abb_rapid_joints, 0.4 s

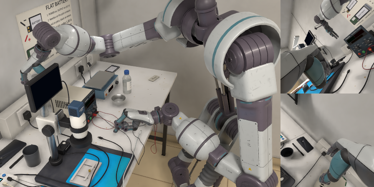R joints 69 42 -40 108 38 -110 60, 712 -267 270, -19 1 -98, 88 -43 -18, 86, tips 22 5 154, 29 111 155, 6 112 155. L joints 9 21 -64 126 -76 -64 68, 413 -81 87, 75 0 -66, -66 10 -74, 0, tips 30 -54 100, 26 -60 154, 8 -55 93. Torso joints 516. Base. Camera 598 837 872, -26 -81 -53, -95 31 0
T_ROB_R: MoveAbsJ [68.6,41.6,-39.7,107.7,38.4,-110.0,60.2], vmax, fine, tool0;
T_ROB_R: g_MoveTo 86.1;
T_ROB_R: Set_thumb [21.7,5.0,153.6];
T_ROB_R: Set_index [29.4,111.5,154.9];
T_ROB_R: Set_middle [5.9,111.6,154.5];
T_ROB_L: MoveAbsJ [9.3,20.8,-63.5,126.0,-76.3,-64.3,68.2], vmax, fine, tool0;
T_ROB_L: g_MoveTo 0.0;
T_ROB_L: Set_thumb [29.8,-54.4,100.0];
T_ROB_L: Set_index [26.1,-60.0,153.8];
T_ROB_L: Set_middle [8.2,-54.5,92.8];
Set_torso [515.9];
Set_base [0.0,0.0,0.0];

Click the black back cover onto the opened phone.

T_ROB_R: MoveAbsJ [68.7,35.9,-44.9,98.6,31.1,-97.3,57.8], vmax, fine, tool0;
T_ROB_R: g_MoveTo 86.6;
T_ROB_R: Set_thumb [21.8,4.7,153.6];
T_ROB_R: Set_middle [6.2,112.2,154.5];
T_ROB_L: MoveAbsJ [9.4,20.8,-63.5,126.2,-76.2,-64.2,68.2], vmax, fine, tool0;
T_ROB_L: Set_thumb [30.0,-55.5,100.5];
T_ROB_L: Set_index [26.2,-58.7,153.7];
T_ROB_L: Set_middle [8.2,-54.5,92.7];
Set_base [-0.1,-0.1,0.0];
